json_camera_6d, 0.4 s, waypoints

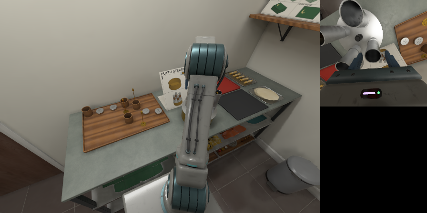R 202 -125 793, 0 71 70, -100 7 -7, 66. Base. Head -23 44. Camera 1545, 0 -71 -70
{"arm": {"position": [0.202, -0.125, 0.793], "rotation": [0.095, 0.700, -0.708, -0.995, 0.068, -0.066], "gripper": 0.066}, "base": [0.000, 0.000, 0.000], "head": [-0.403, 0.775]}

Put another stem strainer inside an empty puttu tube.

{"arm": {"position": [0.139, -0.166, 0.781], "rotation": [0.147, 0.724, -0.674, -0.989, 0.101, -0.108], "gripper": 0.066}, "base": [0.000, 0.000, 0.000], "head": [-0.403, 0.775]}
